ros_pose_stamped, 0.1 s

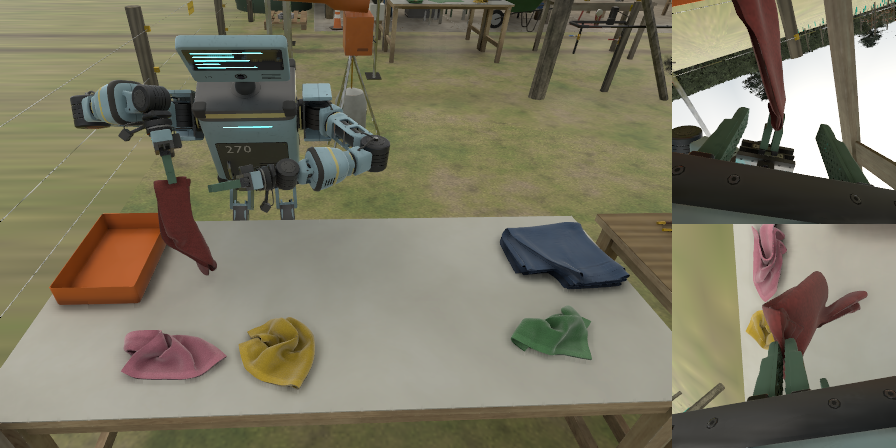R 582 -153 373, 47 18 -86, -80 -32 -51, 5. L 568 -51 334, 37 -93 3, 81 34 49, 75. Base. Camera 1580 203 931, -81 6 -58, 7 100 1
right_pose: {position: {x: 0.5821, y: -0.1529, z: 0.3726}, orientation: {x: -0.797, y: 0.544, z: -0.152, w: 0.213}}
right_gripper: {position: 0.0050}
left_pose: {position: {x: 0.5678, y: -0.0507, z: 0.3345}, orientation: {x: 0.524, y: 0.459, z: -0.240, w: 0.676}}
left_gripper: {position: 0.0749}
base: {forward: 0.0000, left: 0.0000, turn_left: 0.000}

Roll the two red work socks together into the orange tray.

right_pose: {position: {x: 0.5821, y: -0.1529, z: 0.3728}, orientation: {x: -0.796, y: 0.545, z: -0.152, w: 0.214}}
right_gripper: {position: 0.0000}
base: {forward: 0.0000, left: 0.0001, turn_left: 0.000}
